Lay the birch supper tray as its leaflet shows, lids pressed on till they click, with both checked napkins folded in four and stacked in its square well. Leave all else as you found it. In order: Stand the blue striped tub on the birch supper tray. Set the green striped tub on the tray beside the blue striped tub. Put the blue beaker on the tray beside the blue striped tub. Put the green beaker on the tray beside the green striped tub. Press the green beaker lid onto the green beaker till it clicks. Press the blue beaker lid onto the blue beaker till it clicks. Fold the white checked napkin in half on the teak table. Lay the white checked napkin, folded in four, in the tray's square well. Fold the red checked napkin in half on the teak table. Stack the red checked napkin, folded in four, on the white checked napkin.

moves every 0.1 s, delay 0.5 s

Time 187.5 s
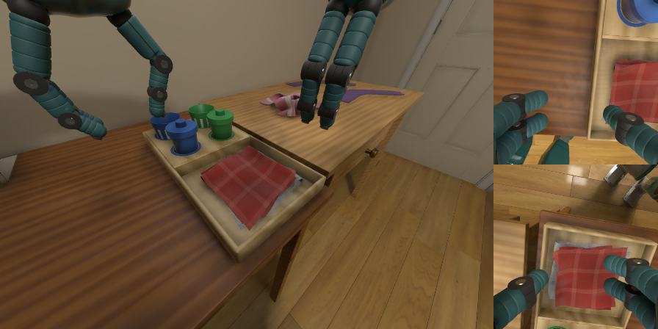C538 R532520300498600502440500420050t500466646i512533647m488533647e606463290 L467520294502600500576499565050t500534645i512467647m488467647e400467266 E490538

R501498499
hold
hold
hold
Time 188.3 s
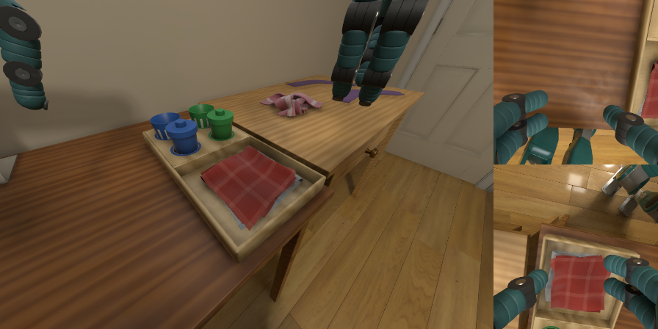C538 R535512294500600500442500418050t500466646i512533647m488533647e609457288 L451512280500600500577500564050t500534645i512467647m488467647e383459249 E490538

hold
hold
hold
hold
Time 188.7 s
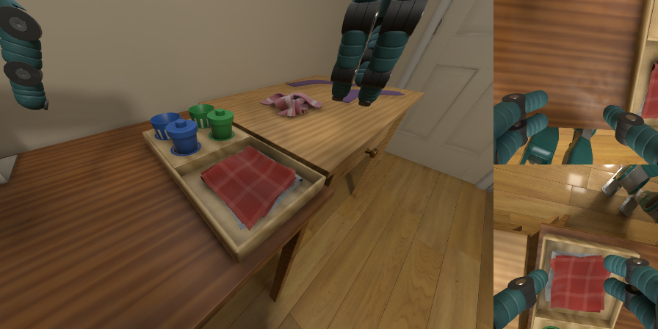C538 R535512294500600500442500418050t500466646i512533647m488533647e609457289 L451512280500600500577500564050t500534645i512467647m488467647e383459249 E490538

hold
hold
hold
hold
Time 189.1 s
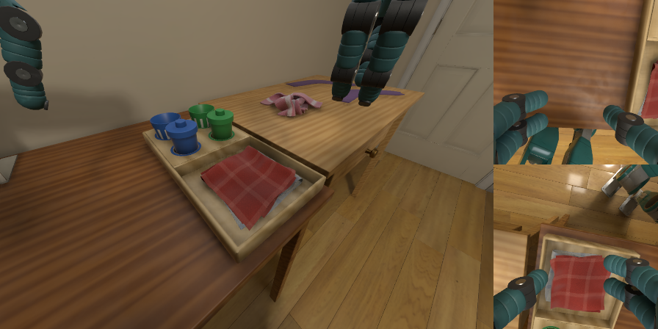C538 R535512294500600500442500418050t500466646i512533647m488533647e609457289 L451512280500600500577500564050t500534645i512467647m488467647e383459249 E490538

done
